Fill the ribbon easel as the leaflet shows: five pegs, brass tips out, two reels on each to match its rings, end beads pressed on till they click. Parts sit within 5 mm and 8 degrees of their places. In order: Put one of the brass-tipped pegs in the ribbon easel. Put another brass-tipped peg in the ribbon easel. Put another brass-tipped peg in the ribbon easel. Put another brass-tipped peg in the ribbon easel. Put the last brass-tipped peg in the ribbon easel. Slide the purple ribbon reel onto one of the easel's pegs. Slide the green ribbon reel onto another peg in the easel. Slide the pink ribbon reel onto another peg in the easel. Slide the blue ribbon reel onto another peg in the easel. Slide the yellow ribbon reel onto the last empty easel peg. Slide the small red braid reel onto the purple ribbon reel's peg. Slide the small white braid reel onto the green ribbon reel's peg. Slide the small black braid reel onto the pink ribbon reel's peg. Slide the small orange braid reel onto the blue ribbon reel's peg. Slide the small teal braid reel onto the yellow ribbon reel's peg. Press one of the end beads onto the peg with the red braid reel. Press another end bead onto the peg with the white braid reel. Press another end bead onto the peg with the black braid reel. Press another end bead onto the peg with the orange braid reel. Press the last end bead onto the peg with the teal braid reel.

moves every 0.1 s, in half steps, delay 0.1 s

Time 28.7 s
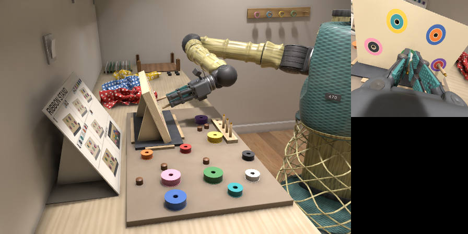C522 R493585511408535486485500599009e521550635

R489504497499500503500
R489500497
R495500499
R497500499
R496502498
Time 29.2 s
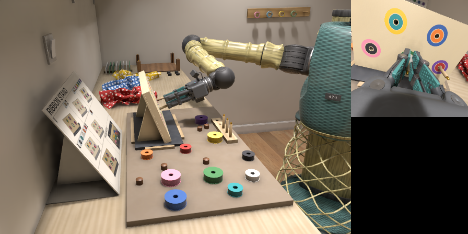C522 R491586510407534486485500599009e521551635

R495502499
R492502498
R490504499
R492504498
R492504498
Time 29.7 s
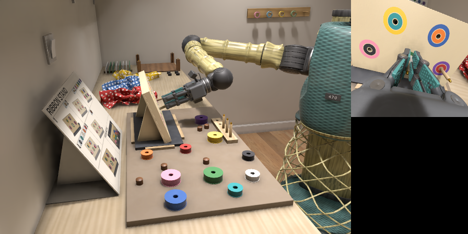C522 R489586510407534486485500599009e521551635

R490504499
R489504497
R492502498
hold
R502500499
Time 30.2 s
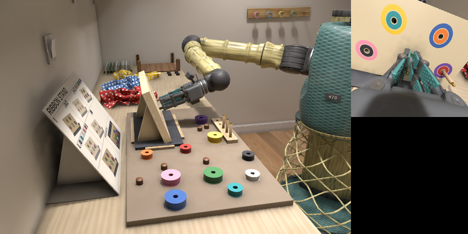C522 R487587510407534486485500599009e521551635

hold
hold
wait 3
R500500500500500500513
hold
hold
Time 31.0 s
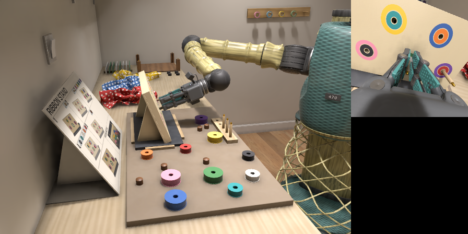C522 R487587510407534486485500599013e521551635

R502498499
R504496500
R518492503
R535486505501500497500
R550480505503500489500
